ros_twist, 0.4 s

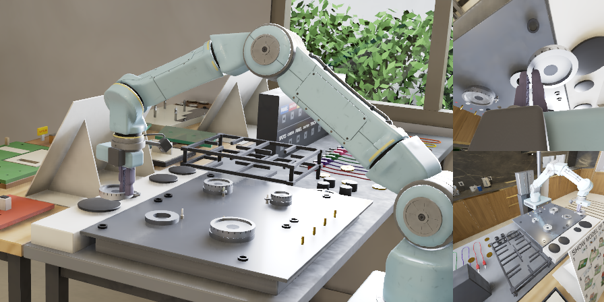R 697 -20 126, 0 -1 -100, 98 -21 0, 5. Base. Camera -151 1263 585, 42 -88 -23, -89 -45 5

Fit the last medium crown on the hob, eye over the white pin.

twist: {linear: {x: -0.178, y: -0.144, z: -0.016}, angular: {x: 0.02, y: 0.00, z: 0.47}}
gripper: {position: 0.000}
cmd_vel: {linear: {x: 0.000, y: 0.000}, angular: {z: 0.000}}
